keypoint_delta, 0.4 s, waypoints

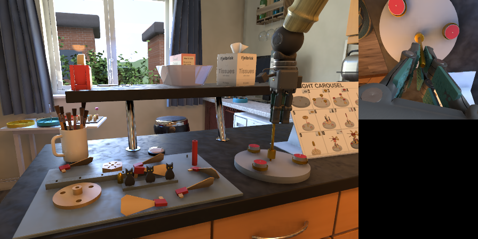R 315 143 697, 0 100 1, 9 -1 100, 8. Base. Camera 311, 0 21 98, 100 0 0

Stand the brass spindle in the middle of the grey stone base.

R495503492486499514513499484 B500500500
